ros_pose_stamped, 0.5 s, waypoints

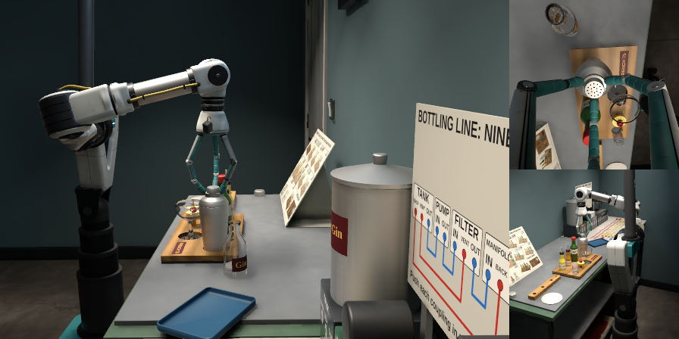R 484 -456 196, -2 1 -100, -84 55 3, 39, tips 0 -27 198, 24 13 198, -22 12 198. Base. Camera 609 -1650 481, -1 98 -19, 100 1 -2
pose: {position: {x: 0.4837, y: -0.4559, z: 0.1958}, orientation: {x: 0.477, y: -0.879, z: -0.010, w: 0.009}}
gripper: {position: 0.0392}
thumb: {thumb_x: 0.0000, thumb_y: -0.0265, thumb_z: 0.1979}
index: {index_x: 0.0236, index_y: 0.0127, index_z: 0.1982}
middle: {middle_x: -0.0216, middle_y: 0.0121, middle_z: 0.1980}
base: {forward: 0.0000, left: 0.0000, turn_left: 0.000}

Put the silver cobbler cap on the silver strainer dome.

pose: {position: {x: 0.4844, y: -0.4479, z: 0.2373}, orientation: {x: 0.477, y: -0.879, z: -0.010, w: 0.008}}
gripper: {position: 0.0478}
thumb: {thumb_x: 0.0000, thumb_y: -0.0305, thumb_z: 0.1997}
index: {index_x: 0.0263, index_y: 0.0154, index_z: 0.1992}
middle: {middle_x: -0.0256, middle_y: 0.0151, middle_z: 0.1990}
base: {forward: 0.0000, left: 0.0004, turn_left: 0.000}
